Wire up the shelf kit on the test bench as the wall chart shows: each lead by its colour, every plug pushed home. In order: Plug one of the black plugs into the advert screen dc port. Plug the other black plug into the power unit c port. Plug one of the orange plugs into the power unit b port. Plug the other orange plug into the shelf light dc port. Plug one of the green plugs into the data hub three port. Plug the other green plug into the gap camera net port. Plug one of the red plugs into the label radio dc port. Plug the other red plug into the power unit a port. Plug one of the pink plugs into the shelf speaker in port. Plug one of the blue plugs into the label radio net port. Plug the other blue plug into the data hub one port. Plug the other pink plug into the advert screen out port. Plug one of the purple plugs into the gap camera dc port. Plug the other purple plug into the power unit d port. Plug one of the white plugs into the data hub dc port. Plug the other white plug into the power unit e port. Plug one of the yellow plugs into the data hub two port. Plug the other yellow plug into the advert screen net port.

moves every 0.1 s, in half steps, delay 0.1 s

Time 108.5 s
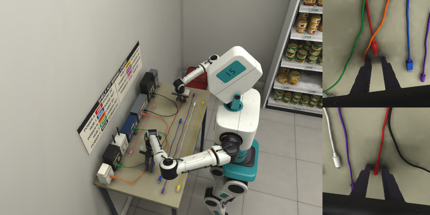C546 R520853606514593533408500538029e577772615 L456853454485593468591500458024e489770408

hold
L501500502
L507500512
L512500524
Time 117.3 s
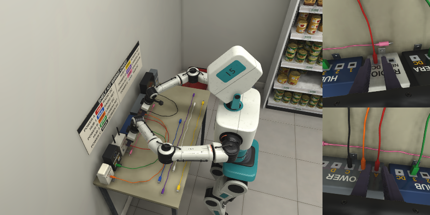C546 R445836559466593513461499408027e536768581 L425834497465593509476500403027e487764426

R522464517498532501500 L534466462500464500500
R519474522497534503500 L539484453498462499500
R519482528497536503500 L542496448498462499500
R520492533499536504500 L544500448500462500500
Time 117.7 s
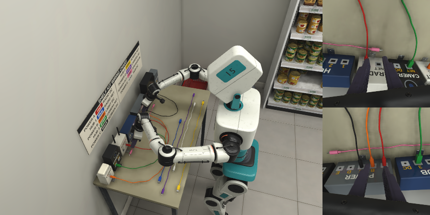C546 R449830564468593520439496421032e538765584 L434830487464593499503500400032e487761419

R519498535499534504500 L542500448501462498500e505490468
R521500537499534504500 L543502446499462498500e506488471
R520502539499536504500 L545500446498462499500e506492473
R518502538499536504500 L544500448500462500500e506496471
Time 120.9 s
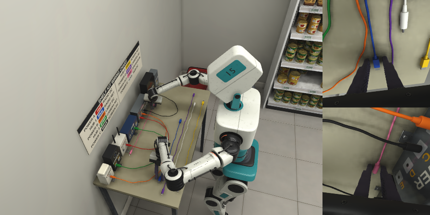C546 R462853596494589544403484518021e538776583 L473853439489593466595500468032e495768392

R500500500500500500495 L500500500500500500487
hold
R500502500
hold
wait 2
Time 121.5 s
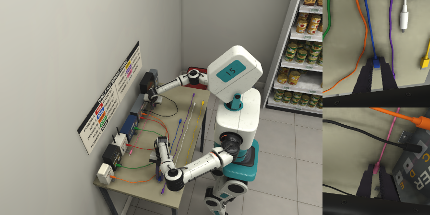C546 R462853596494589545403484518016e538776583 L473853439489593466595500468019e495768392

R500502500500500500484 L500500500500500500481
hold
hold
hold
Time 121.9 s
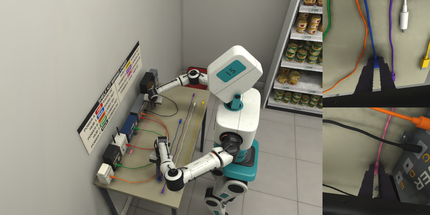C546 R462853596494589545403484518011e538777583 L473853439489593466595500468014e495768392

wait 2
R506488502 L500494500
R513474506 L501488502500502500500
R521454521 L505478504500504500500
R529444535 L508472502500508500500
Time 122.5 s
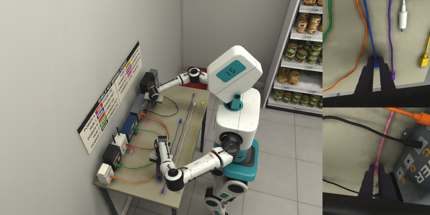C546 R465847598494589545403484518011e540774587 L473851440488593466594500467014e495767392

R538450557 L512466503500512500500
R547464576e552474559 L517462507500516500500
R552480588e556482558 L519462512500520500500
R555488591e560488553 L520466516500524500500e502490499
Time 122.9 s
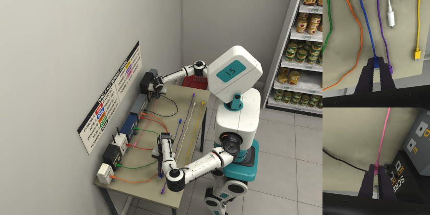C546 R474839613494589544403484518011e551768599 L476843441484593468590500455014e496764390

R557494591e561494547 L517470521498524499500e497488503
R557494591e563496543 L512472524498524499500
R557496591e560498538 L507472533500524500500
R561496592e561500534 L504476537500526500500
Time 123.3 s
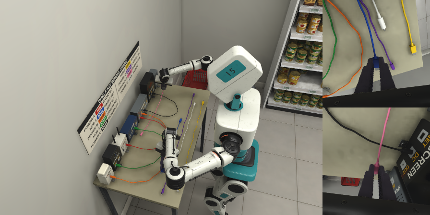C546 R487838633494589544403484518011e565767609 L479837447478593471580500440014e495761392

R562496589500496500500e566496531 L500476537500526500500
R567498586501494498500 L500478537501524498500
R567498584501494498500 L494480536500524500500
R567498584500492500500 L489484532500524500500
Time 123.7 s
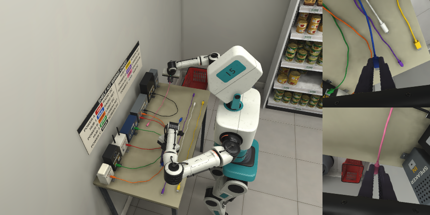C546 R501837652493590544402485515011e580767616 L479832455473593476567500426014e493759397

R572500583500492500500 L481490530500524500500
R570500583501492498500 L475494528502526501500
R568500582501492498500 L468498526502526501500
R565500577501490498500e549500504 L462502522500524500500
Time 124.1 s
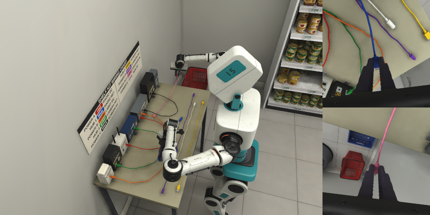C546 R516837671491590543401486508011e593769619 L473830461469593482551500414014e493758399

R552500559501486498500e541498503 L462504522500524500500
R531498536501482498500e530498503 L462504522500526500500
R505496506501474498500e520500502 L460504522502526501500
R484494483501468496500 L460504522502524501500
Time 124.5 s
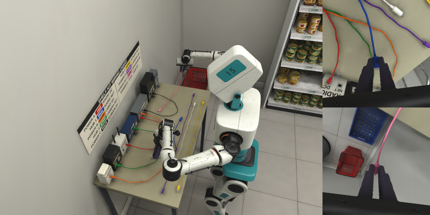C546 R523837679485590542401487494011e600768619 L465831466466593488534500406014e492759400

R475494470501464496500 L460504522499524502500
R472494467499464496500 L460504522499526502500
R471494465499462496500 L460504522502526501500
R469494462501462496500 L460504522502524501500
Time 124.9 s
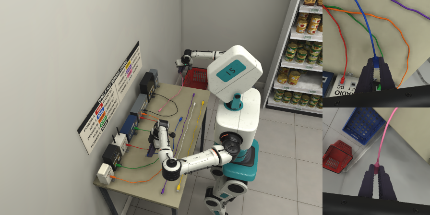C546 R517836672478590537406490467011e602768619 L456832471464593494516500401014e492760401

R469494462501464496500 L460504522500524500500e498498508
R471496465501464496500e498494499 L460502522500524500500e498498506
R471494465501462496500 L460502522500526500500e498500508
R469494464502462499500 L462504522500526500500
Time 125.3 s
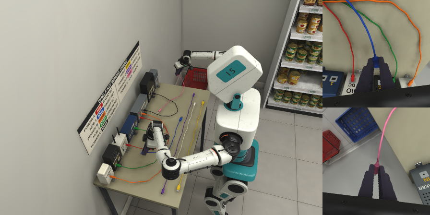C546 R511834664471590531419494442011e602768619 L447833475464593501497500400014e491760403

R466496465502462499500 L462504522501524502500
R464498467501464496500 L460504522501524502500
R458500465501464496500 L460506522500524500500
R454502466503462497500 L460510522500522500500
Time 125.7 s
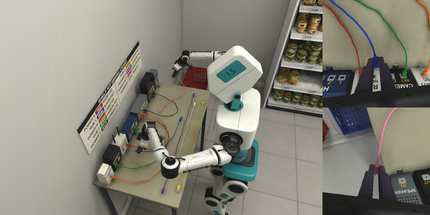C546 R503834656465591523438496421011e598768619 L439834480465593508479500402014e490762405

R451502467504462499500 L459518519502518501500
R451504467504464499500 L457524519501514502500
R447514474502470499500 L458530517499508502500
R442526485502476499500 L460532516500504500500
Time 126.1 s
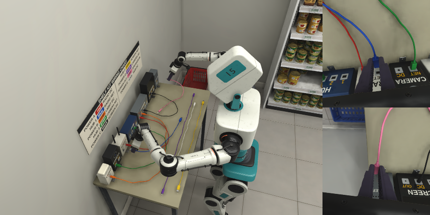C546 R492835649461591516461499408011e590769618 L430839484466593512468500405014e488766411

R442538500502486501500e437506488 L467532513
R448542508502494501500e436510484 L473526509
R464532510 L482516505
R479522507 L491508502e498500508
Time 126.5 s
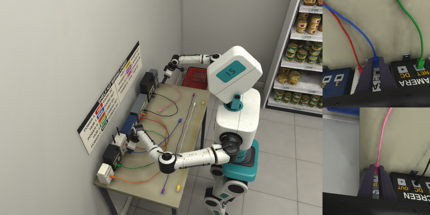C546 R481844650460591514468500405011e577771615 L424845486466593512467501405014e487769416

L498502501499500502500e499494504
hold
hold
hold
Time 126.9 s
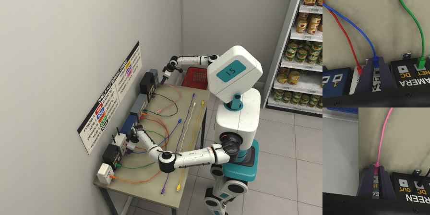C546 R480844651460591514468500405011e576771614 L423845487466593512467500405014e487769417

R491500502500498500500 L493500504
R482498503 L488500507
R482500503 L486500506
R486500504 L486500504
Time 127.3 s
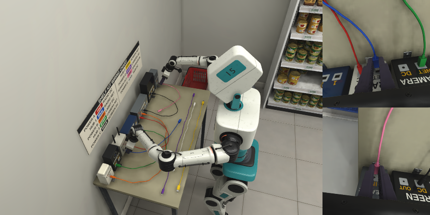C546 R477844651460591513469500405011e573772613 L421845488466593512467500405014e487769419

R486500504 L486500504
R486500506 L486500504
R484500504 L486500506500500500500
R482500505499500502500 L481500507
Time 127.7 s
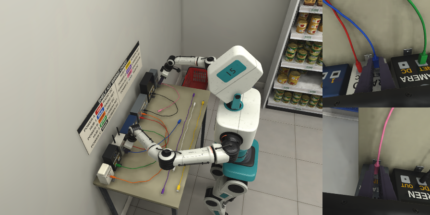C546 R475844652461591513468500405011e568773611 L419845488466593512468500405014e487770422

R477500508 L481500507
R477500508 L477500508
R470502510 L472500511
R468502511 L472500511
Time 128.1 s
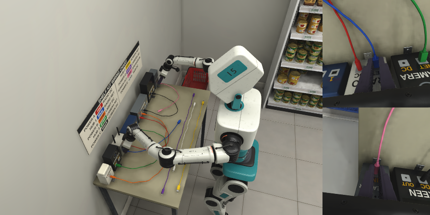C546 R474844652462592512469499405011e563774608 L417845489468594511467500405014e487771425

hold
hold
R486500504 L486500506
R496500501 L495500503
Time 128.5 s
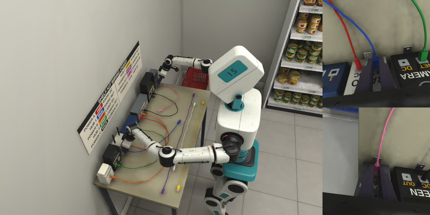C546 R473844653462592512468500405011e563774608 L417845489468594511468500405014e487771425

R498500499 L498500501
hold
hold
R496500501499500502516 L498500501500500500513
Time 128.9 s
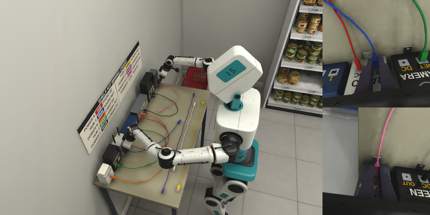C546 R473844653460591513468500405011e566773610 L417845489466593512468500405014e486770423

hold
hold
L498500501
hold
